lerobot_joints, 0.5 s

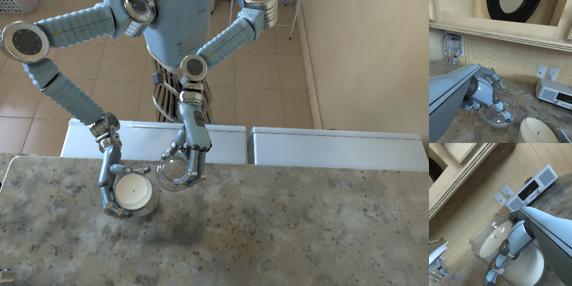R joints 63 112 -115 120 -50 -63 -122, 443 -521 117, 89 45 -11, 45 -89 4, 108, tips 16 13 121, 24 143 128, 5 144 128, -12 145 123, -28 149 108. L joints 109 4 -78 72 40 -47 129, 492 -412 232, -11 -75 -66, -97 21 -8, 63, tips 16 -49 129, 26 -128 128, 7 -129 127, -10 -65 58, -22 -63 51. Torso joints 504. Camera 702 -520 862, -27 33 -90, 69 72 5
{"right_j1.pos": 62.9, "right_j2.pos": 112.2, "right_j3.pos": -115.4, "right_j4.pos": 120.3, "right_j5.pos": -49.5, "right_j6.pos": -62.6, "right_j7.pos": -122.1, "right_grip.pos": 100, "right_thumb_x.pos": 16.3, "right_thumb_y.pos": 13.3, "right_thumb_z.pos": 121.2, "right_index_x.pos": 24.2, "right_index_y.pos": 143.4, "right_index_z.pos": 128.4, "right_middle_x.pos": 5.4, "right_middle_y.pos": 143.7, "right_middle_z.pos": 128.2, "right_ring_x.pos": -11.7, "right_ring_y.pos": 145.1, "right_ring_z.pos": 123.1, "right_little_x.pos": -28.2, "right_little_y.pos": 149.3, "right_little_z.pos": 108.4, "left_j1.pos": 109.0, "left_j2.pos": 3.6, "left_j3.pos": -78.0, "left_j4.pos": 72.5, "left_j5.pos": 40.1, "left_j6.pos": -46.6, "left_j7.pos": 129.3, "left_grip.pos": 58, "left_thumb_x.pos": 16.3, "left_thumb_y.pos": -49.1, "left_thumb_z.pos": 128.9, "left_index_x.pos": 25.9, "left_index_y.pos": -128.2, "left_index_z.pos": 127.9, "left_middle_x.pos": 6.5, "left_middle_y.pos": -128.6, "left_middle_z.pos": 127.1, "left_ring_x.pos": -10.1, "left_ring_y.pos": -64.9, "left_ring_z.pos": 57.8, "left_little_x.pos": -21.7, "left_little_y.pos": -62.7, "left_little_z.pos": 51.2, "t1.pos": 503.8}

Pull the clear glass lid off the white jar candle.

{"right_j1.pos": 61.8, "right_j2.pos": 110.3, "right_j3.pos": -116.0, "right_j4.pos": 119.4, "right_j5.pos": -49.7, "right_j6.pos": -64.6, "right_j7.pos": -121.5, "right_grip.pos": 91, "right_thumb_x.pos": 16.7, "right_thumb_y.pos": 19.5, "right_thumb_z.pos": 123.4, "right_index_x.pos": 24.9, "right_index_y.pos": 130.0, "right_index_z.pos": 130.7, "right_middle_x.pos": 6.4, "right_middle_y.pos": 137.7, "right_middle_z.pos": 128.2, "right_ring_x.pos": -11.7, "right_ring_y.pos": 142.1, "right_ring_z.pos": 124.1, "right_little_x.pos": -29.0, "right_little_y.pos": 151.5, "right_little_z.pos": 106.4, "left_j1.pos": 108.9, "left_j2.pos": 6.9, "left_j3.pos": -80.5, "left_j4.pos": 76.2, "left_j5.pos": 36.1, "left_j6.pos": -49.0, "left_j7.pos": 132.7, "left_grip.pos": 45, "left_thumb_x.pos": 17.3, "left_thumb_y.pos": -61.4, "left_thumb_z.pos": 129.0, "left_index_x.pos": 24.8, "left_index_y.pos": -116.9, "left_index_z.pos": 127.7, "left_middle_x.pos": 6.4, "left_middle_y.pos": -118.5, "left_middle_z.pos": 126.2, "left_ring_x.pos": -10.0, "left_ring_y.pos": -64.8, "left_ring_z.pos": 58.1, "left_little_x.pos": -21.4, "left_little_y.pos": -62.7, "left_little_z.pos": 51.7, "t1.pos": 502.7}
